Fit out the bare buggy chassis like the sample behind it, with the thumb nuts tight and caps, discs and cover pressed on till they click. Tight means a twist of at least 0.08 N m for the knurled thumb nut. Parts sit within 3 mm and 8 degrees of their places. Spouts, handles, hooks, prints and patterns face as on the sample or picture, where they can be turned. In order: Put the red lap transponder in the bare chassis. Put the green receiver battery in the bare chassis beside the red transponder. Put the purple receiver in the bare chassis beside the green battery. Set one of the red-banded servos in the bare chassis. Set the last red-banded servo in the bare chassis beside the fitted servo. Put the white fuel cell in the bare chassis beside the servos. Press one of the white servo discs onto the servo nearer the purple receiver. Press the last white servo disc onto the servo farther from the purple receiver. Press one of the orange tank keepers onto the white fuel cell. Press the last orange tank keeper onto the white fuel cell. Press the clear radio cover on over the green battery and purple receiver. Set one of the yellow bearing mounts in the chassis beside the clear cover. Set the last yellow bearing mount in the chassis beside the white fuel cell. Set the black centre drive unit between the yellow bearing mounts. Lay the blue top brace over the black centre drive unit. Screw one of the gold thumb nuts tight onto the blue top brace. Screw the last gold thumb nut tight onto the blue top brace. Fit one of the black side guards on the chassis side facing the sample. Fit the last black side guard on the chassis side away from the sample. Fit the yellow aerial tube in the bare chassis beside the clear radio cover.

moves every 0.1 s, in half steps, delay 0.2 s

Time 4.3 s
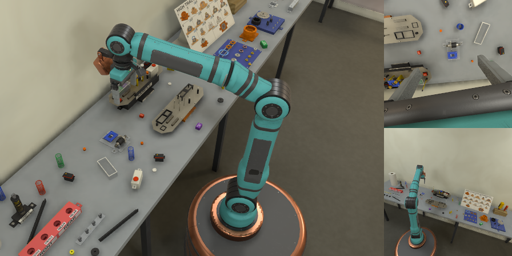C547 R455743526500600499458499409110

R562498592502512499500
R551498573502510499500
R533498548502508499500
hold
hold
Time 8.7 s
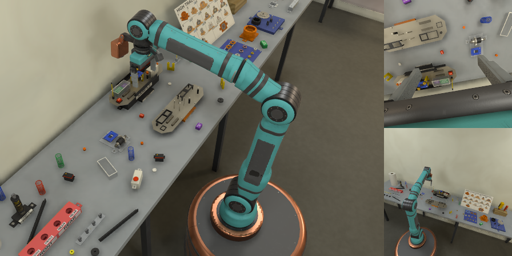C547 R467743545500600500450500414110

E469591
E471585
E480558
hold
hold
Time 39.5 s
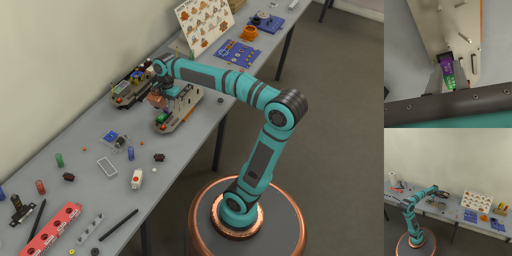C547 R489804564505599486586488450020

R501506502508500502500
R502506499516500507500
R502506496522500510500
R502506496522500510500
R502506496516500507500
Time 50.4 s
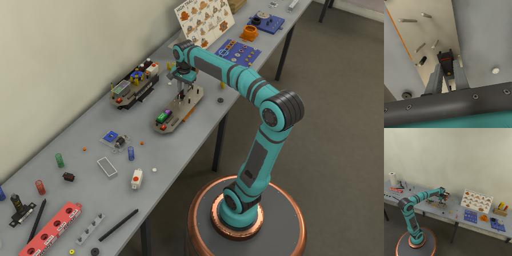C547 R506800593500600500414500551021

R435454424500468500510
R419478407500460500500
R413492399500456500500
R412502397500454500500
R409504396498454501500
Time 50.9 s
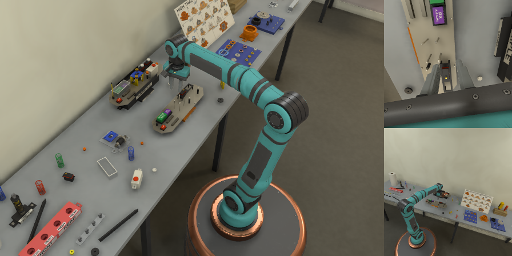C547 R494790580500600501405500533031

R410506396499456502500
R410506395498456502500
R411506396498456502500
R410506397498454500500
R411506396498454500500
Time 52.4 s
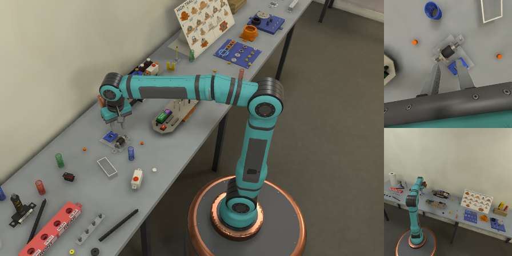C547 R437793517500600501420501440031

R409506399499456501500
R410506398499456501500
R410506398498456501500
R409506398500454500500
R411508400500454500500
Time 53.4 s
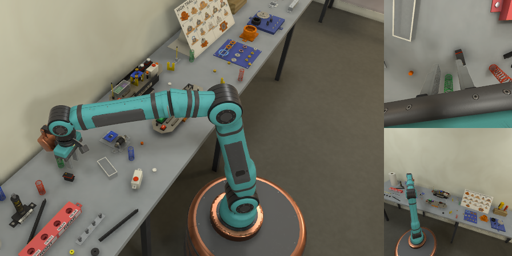C547 R400799475500600501473501404031

hold
hold
hold
R502498501
hold
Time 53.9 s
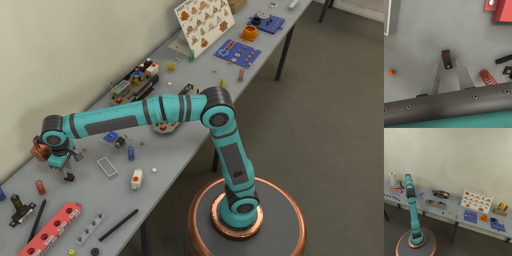C547 R398803473500600500475500403031

hold
hold
R503496503
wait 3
R502512501500498500500
R502528501
R502538501
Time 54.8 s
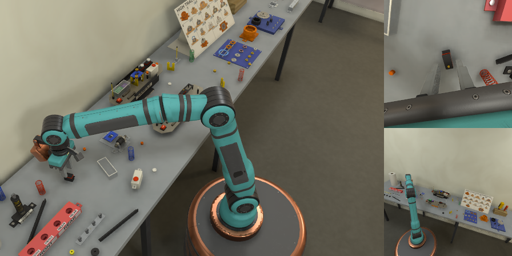C547 R398803473500600500475500403031

R502536501
R502522501
hold
hold
R502498501500500500481
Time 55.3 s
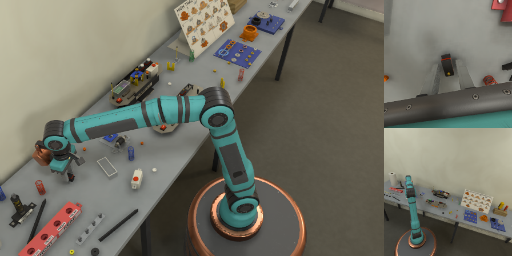C547 R398809473500600500476500403031

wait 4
R502496501500500500495
hold
hold
R503478503498500500504
R506456507498502500500
R517426520498508500500
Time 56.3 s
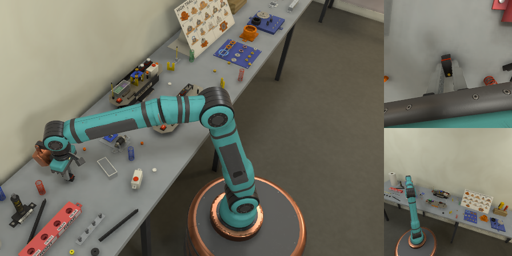C547 R398809473500600500476500403016

R534408537500516500500
R553408560500524500500
R571424581498532499500
R584448594497538497500
R590466600497540497500
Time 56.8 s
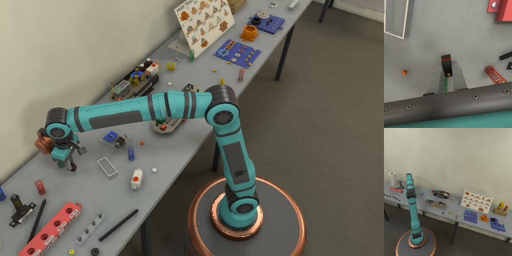C547 R404795480500600499466499406016

R593478603498542496500
R594486606498542496500
R595490606500542496500
R593492606499542496500
R593492605499542496500
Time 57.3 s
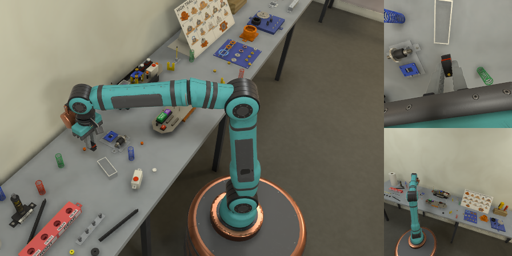C547 R422789501501600496440498420016

R593492604499542496500
R594494607499542496500
R594494606501542496500
R593492605501542496500
R594492604501542496500
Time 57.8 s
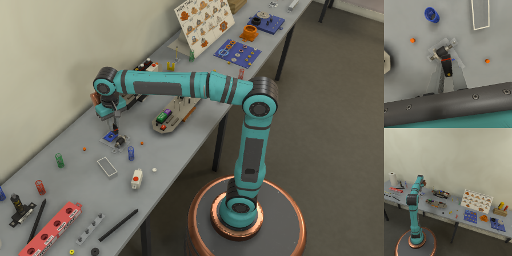C547 R443788525503600494417499444016

R593492606500542496500
R594492606501542494500
R593492606501542494500
R594492604500542494500
R594492605500542494500
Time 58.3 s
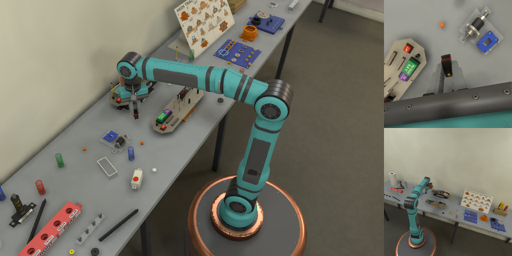C547 R460786545504600492405501469016

R593492605500542492500
R592492606501542492500
R594492606501542492500
R594492606502542492500
R594492604502542492500
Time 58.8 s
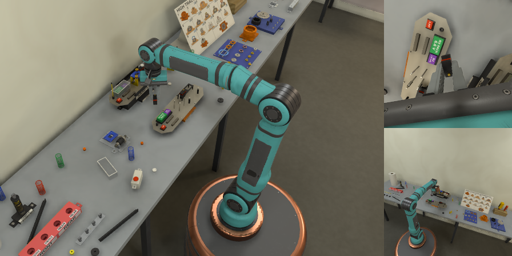C547 R481785569506599489400506502016

R593492605501542492500
R594492606501542492500
R594496605500542492500
R591504604502540491500
R579526587502534493500
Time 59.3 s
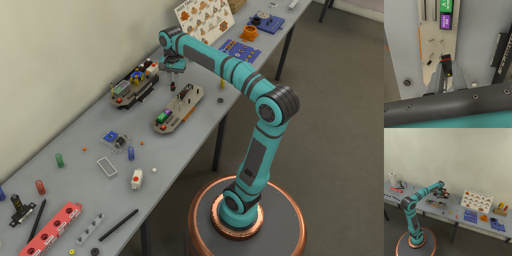C547 R499784589507599488405510529016

R561548570502526495500
R540562543503518496500
R522560525501510497500
R509540509
R504520502
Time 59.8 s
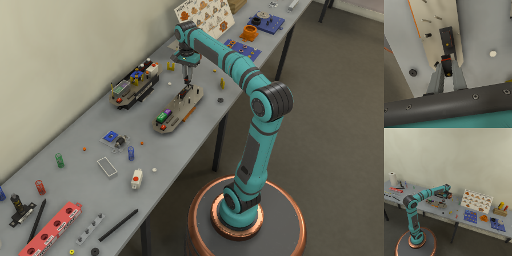C547 R512792604508599486414514549016

hold
hold
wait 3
R501496495
hold
hold
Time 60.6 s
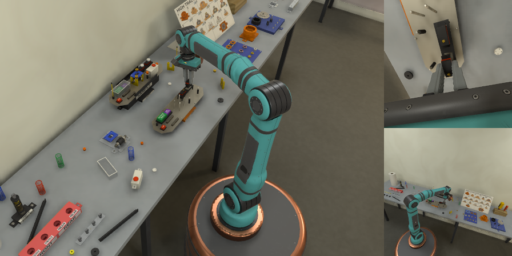C547 R513796605508599486414514550016

R500498496
hold
R501498497
hold
hold
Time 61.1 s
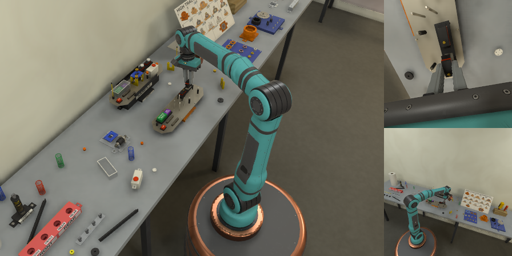C547 R513796604508599486414514550016

R502500499
R500504500
R499508503502500499500
R499508503
R499506503
R501506502501500502500
R503506501507500505500
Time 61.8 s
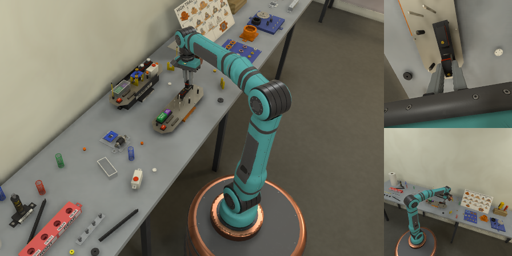C547 R512798605509599487414514550016

R503506498512500509500
R504508495520500511500
R503512494524500514500
R503516494
R502516496
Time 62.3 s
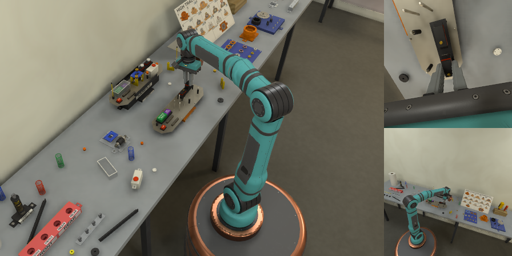C547 R512800605504600494414506550016

R501514497504500502500
R502510499
hold
hold
hold
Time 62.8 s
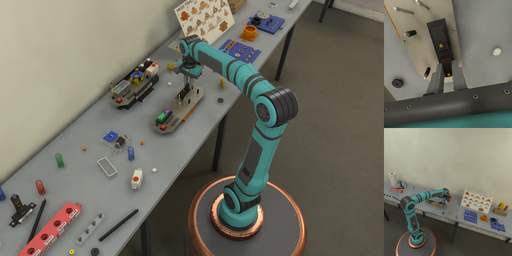C547 R513803605500600500414500551016

R501500497500500500510
R501500497500500500505
hold
hold
hold
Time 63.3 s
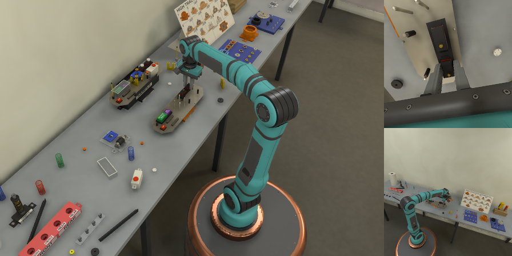C547 R513803605500600500414500551021

hold
R503478498
R501458495
R495440480500498500500
R487436459500496500500
R476450426500494500500
R465470398500492500524
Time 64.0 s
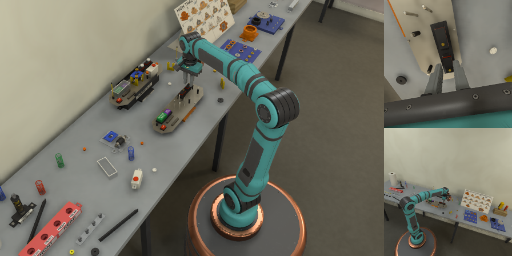C547 R512796602500600500413500550021

R457488379500490500500
R455496372500490500500
R454500370498490501500
R453500369498488501500
R454502369498488501500
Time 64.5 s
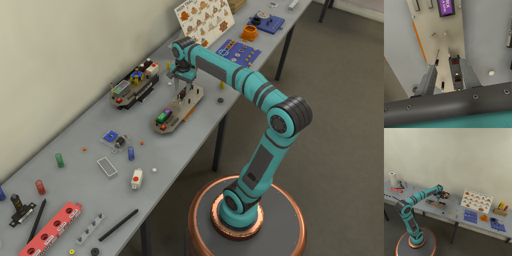C547 R502792576501600501410500544045

R454502369499488503500
R455502369499490503500
R455502369498490501500
R454500367498490501500
R452502368498488501500
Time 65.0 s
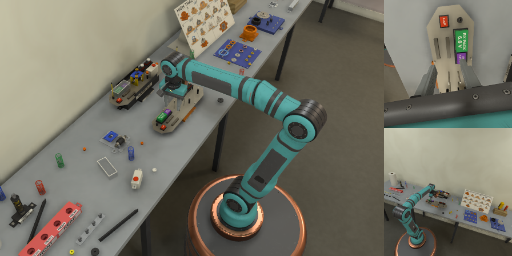C547 R493793552500600501407500537045

R452502368498488501500
R453502370498488501500
R454502370498490501500
R454502370498490501500
R453502368498490501500
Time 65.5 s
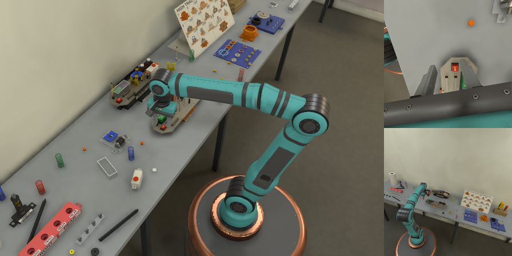C547 R483793525500600501404500529045

R453502368498488501500
R453502368498488501500
R452502370498488500500
R453500369498490500500
R453502371496490501500
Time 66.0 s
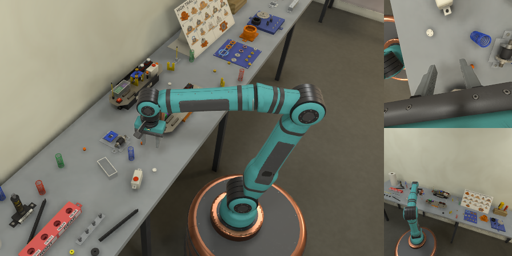C547 R473794498500600501402500522045

R457508378496490501500
R463516393498490500500
R472530424
R485540454
R493532479
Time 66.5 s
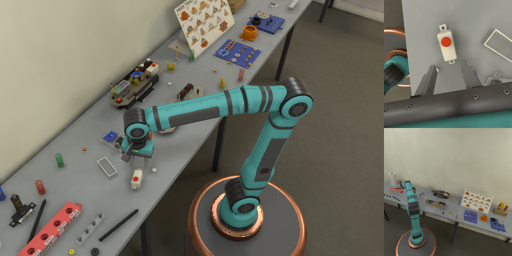C547 R465796475500600501401500515045

R499518492
hold
hold
hold
hold
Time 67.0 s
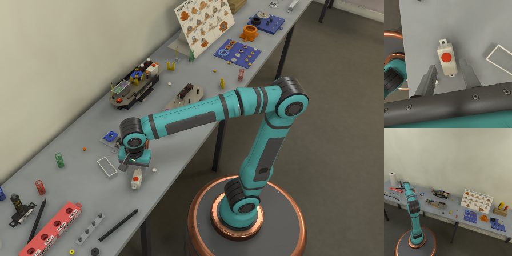C547 R464801472500600500401500515045

hold
R502498502
R503498504
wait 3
R502516500
R504532499500498502500
R504544499
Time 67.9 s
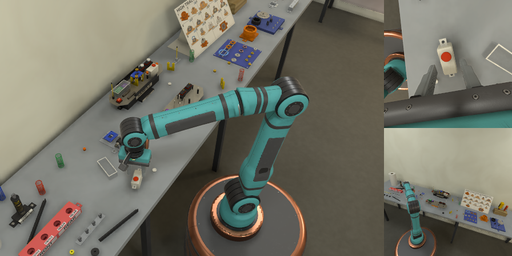C547 R464802473500600500401500515045

R502542500
R502528502
hold
hold
R502498500500500500483
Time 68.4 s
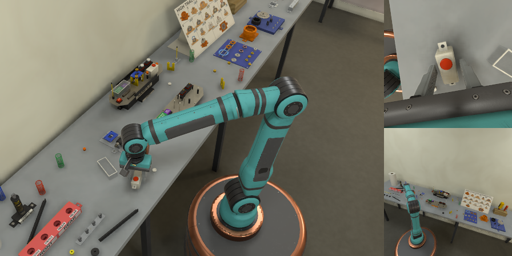C547 R464809473500600500401500514045

hold
hold
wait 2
R502498500498500500497
hold
hold
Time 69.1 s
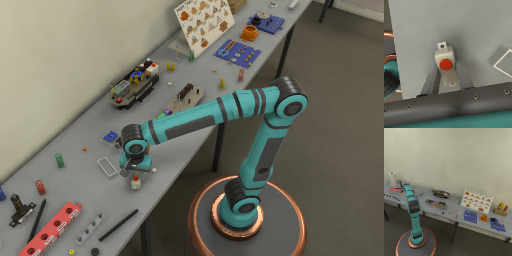C547 R464809472500600500401500514030

R502498502500500500500
hold
hold
R502478502500498500496
R505456505500496500500
R513426522500486500500
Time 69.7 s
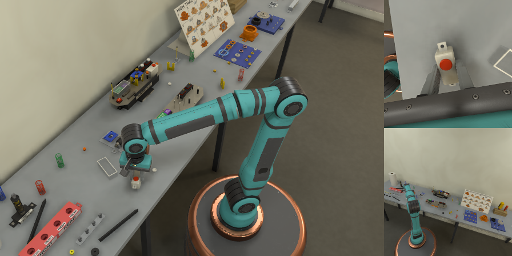C547 R464808473500600500401500513030

R522410546500472500500
R534410575500452500500
R546426597500436500500
R555448612500426500500
R560468621502420500500
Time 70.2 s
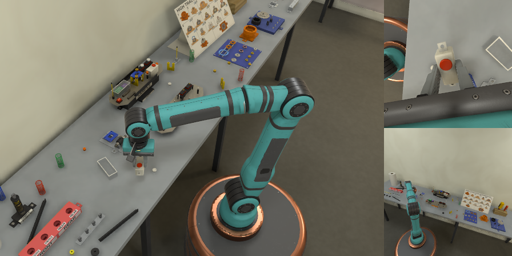C547 R469793483500600499401500490030

R561482626502418500500
R561490629502416501500
R562492628502416501500
R562494628503416499500
R562494629503416500500
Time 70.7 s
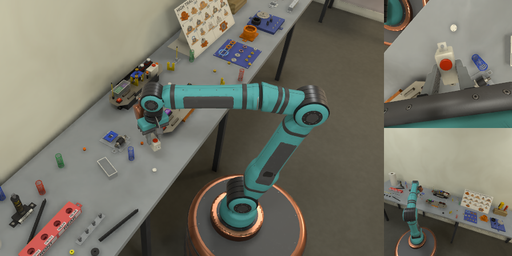C547 R481788509500600499423499436030

R561496629503416500500
R560496629503416500500
R561494629502414499500
R562494628502414499500
R562494628502414499500
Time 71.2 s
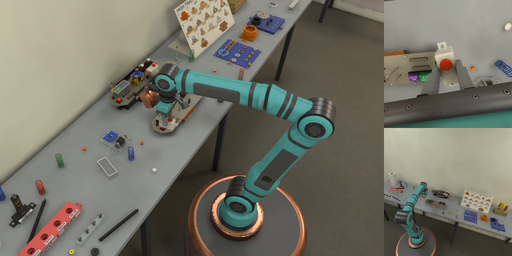C547 R493787535499600499473499404030

R563496628502416500500
R563494629502416500500
R561494631502416500500
R561494631502416498500
R562496630503416499500
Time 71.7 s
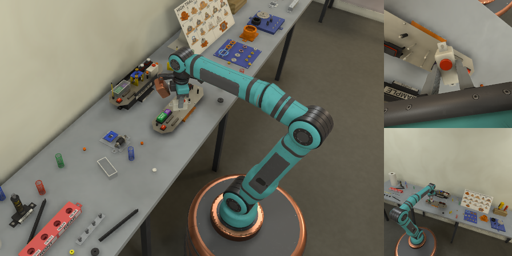C547 R506786564499600499539500408030

R561498627503416499500
R558508618503422499500
R551520604501432498500
R535534574501452499500
R521544544502472499500
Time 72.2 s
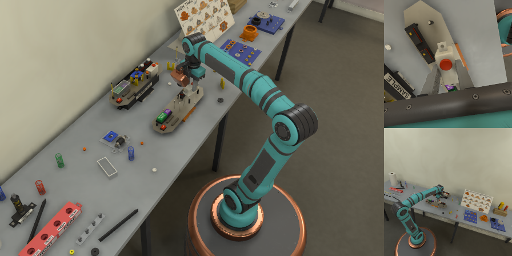C547 R517787587499600499579500439030

R510536519
hold
hold
hold
hold
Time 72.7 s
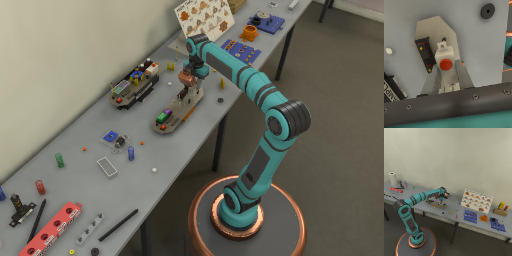C547 R519793592500600500586500450030

hold
hold
R501498497
hold
hold
R502498496
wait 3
R502504499
R500510500
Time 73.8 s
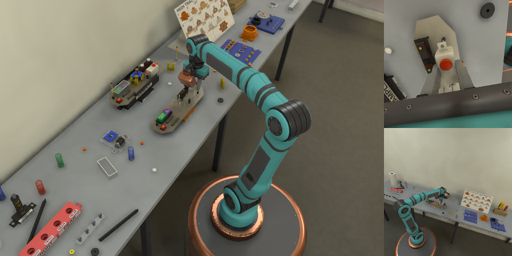C547 R519793592500600500586500449030

R500514500
R500516500
R502522499
R502530499
R501530497
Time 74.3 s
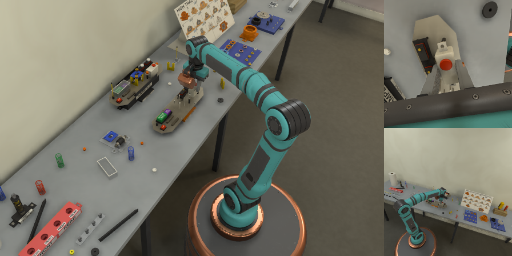C547 R519797592500600500586500449030

R501526497
R502522499
R502520499
R502516499
hold
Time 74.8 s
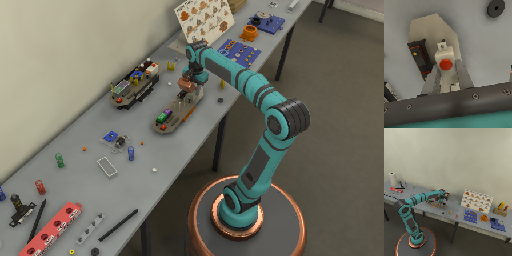C547 R519802592500600500586500449030

hold
hold
R502500499500500500510
R502500499500500500505
hold
hold
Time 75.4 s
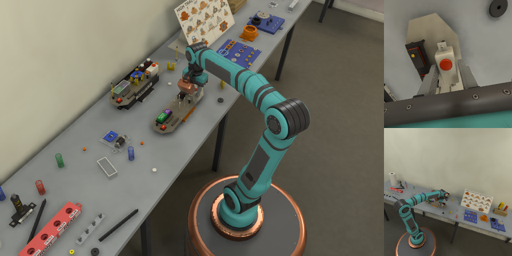C547 R519804592500600500586500449038

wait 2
R501478497
R502458499
R500434500500506500500
R499424503500516500500
R491432508500538500500
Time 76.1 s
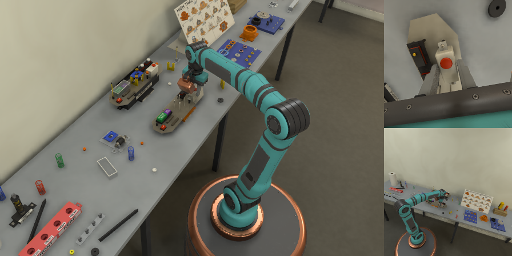C547 R519800592500600500586500449035

R485452514500560500496
R481478518500578500500
R478496524500590500500
R478506524500596500500
R476510524500598500500
